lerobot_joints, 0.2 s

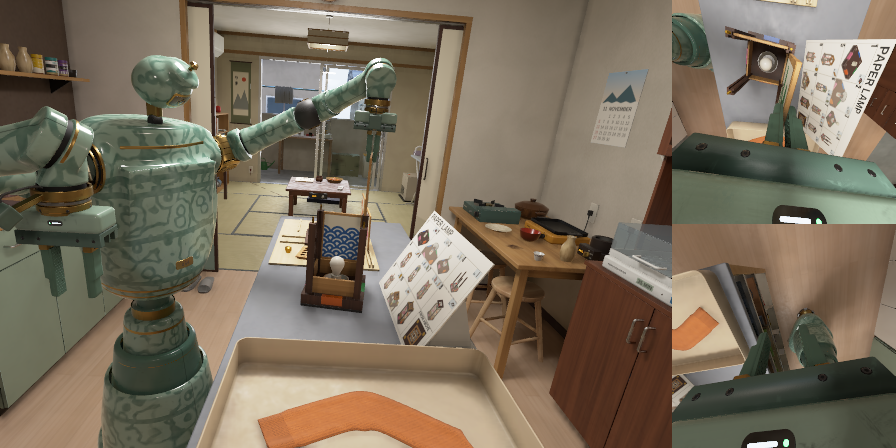R joints 118 75 -96 105 -127 129 43, 419 -418 1120, 0 0 -100, -86 -51 0, 40. L joints 128 28 -101 49 -128 144 77, 569 288 1271, 0 -1 -100, 93 37 0, 5. Torso joints 343. Base. Camera 978 -691 1405, -44 85 -30, 88 48 7
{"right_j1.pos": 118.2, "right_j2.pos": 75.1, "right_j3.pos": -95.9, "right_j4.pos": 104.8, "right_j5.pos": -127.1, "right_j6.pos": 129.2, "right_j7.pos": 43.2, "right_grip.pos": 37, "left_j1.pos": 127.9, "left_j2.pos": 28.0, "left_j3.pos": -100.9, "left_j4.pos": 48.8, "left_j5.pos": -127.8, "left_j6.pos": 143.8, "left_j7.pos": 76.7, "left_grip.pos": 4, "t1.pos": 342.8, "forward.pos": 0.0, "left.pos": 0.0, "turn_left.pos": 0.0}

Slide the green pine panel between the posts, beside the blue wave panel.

{"right_j1.pos": 118.2, "right_j2.pos": 75.1, "right_j3.pos": -95.9, "right_j4.pos": 104.9, "right_j5.pos": -127.2, "right_j6.pos": 129.2, "right_j7.pos": 43.2, "right_grip.pos": 37, "left_j1.pos": 127.2, "left_j2.pos": 28.7, "left_j3.pos": -100.1, "left_j4.pos": 50.5, "left_j5.pos": -127.9, "left_j6.pos": 143.0, "left_j7.pos": 78.3, "left_grip.pos": 0, "t1.pos": 342.8, "forward.pos": 0.1, "left.pos": 0.0, "turn_left.pos": 0.0}
